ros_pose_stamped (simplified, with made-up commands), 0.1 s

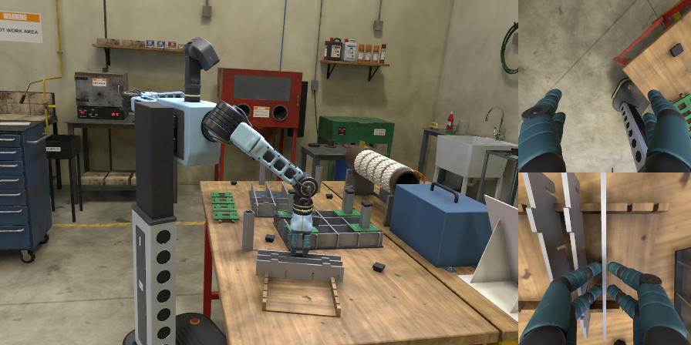R 145 -586 64, 1 0 -100, 61 79 1, 6, tips 19 -11 131, 19 12 131, -19 11 131, -19 -11 131. L 271 507 233, 0 0 -100, 41 -91 0, 112, tips 19 66 131, 19 -66 131, -19 -66 131, -19 66 131. Base. Camera -640 -1457 619, 56 79 -25, 82 -56 6
right_pose: {position: {x: 0.1451, y: -0.5861, z: 0.0644}, orientation: {x: 0.323, y: 0.946, z: 0.002, w: 0.003}}
right_gripper: {position: 0.0062}
right_thumb: {thumb_x: 0.0185, thumb_y: -0.0106, thumb_z: 0.1311}
right_index: {index_x: 0.0186, index_y: 0.0118, index_z: 0.1313}
right_middle: {middle_x: -0.0186, middle_y: 0.0111, middle_z: 0.1309}
right_ring: {ring_x: -0.0186, ring_y: -0.0113, ring_z: 0.1312}
left_pose: {position: {x: 0.2713, y: 0.5074, z: 0.2327}, orientation: {x: -0.978, y: -0.208, z: 0.000, w: 0.000}}
left_gripper: {position: 0.1117}
left_thumb: {thumb_x: 0.0186, thumb_y: 0.0661, thumb_z: 0.1311}
left_index: {index_x: 0.0186, index_y: -0.0661, index_z: 0.1310}
left_middle: {middle_x: -0.0186, middle_y: -0.0661, middle_z: 0.1310}
left_ring: {ring_x: -0.0186, ring_y: 0.0661, ring_z: 0.1310}
base: {forward: 0.0000, left: 0.0000, turn_left: 0.000}

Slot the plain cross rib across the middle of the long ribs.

right_pose: {position: {x: 0.1445, y: -0.5864, z: 0.0586}, orientation: {x: 0.323, y: 0.946, z: 0.001, w: 0.003}}
right_gripper: {position: 0.0004}
right_thumb: {thumb_x: 0.0185, thumb_y: -0.0056, thumb_z: 0.1311}
right_index: {index_x: 0.0186, index_y: 0.0058, index_z: 0.1313}
right_middle: {middle_x: -0.0186, middle_y: 0.0061, middle_z: 0.1309}
right_ring: {ring_x: -0.0186, ring_y: -0.0063, ring_z: 0.1312}
left_pose: {position: {x: 0.2713, y: 0.5075, z: 0.2327}, orientation: {x: -0.978, y: -0.208, z: 0.001, w: 0.000}}
base: {forward: 0.0000, left: 0.0001, turn_left: 0.000}
